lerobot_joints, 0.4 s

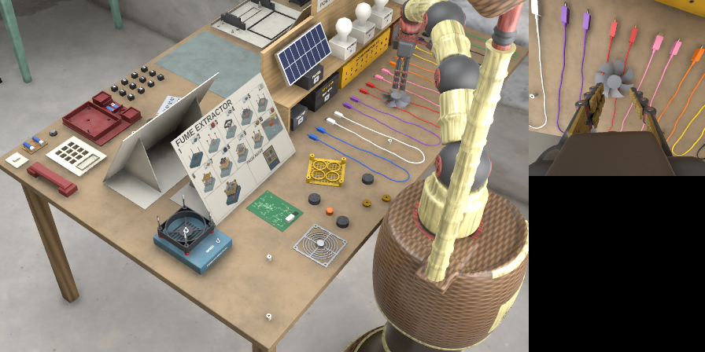R joints 53 55 18 49 0 57 -70, 507 -627 893, 0 0 -100, 29 -96 0, 53. Torso joints 278. Base. Camera -302 1209 2323, 44 -56 -70, -79 -61 0
{"j1.pos": 52.8, "j2.pos": 55.2, "j3.pos": 18.2, "j4.pos": 48.9, "j5.pos": 0.1, "j6.pos": 57.5, "j7.pos": -69.9, "grip.pos": 40, "t1.pos": 277.8, "forward.pos": 0.0, "left.pos": 0.0, "turn_left.pos": 0.0}

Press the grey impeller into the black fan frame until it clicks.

{"j1.pos": 52.4, "j2.pos": 55.6, "j3.pos": 18.5, "j4.pos": 48.9, "j5.pos": 0.1, "j6.pos": 56.7, "j7.pos": -69.4, "grip.pos": 40, "t1.pos": 277.7, "forward.pos": 0.0, "left.pos": -0.1, "turn_left.pos": 0.0}
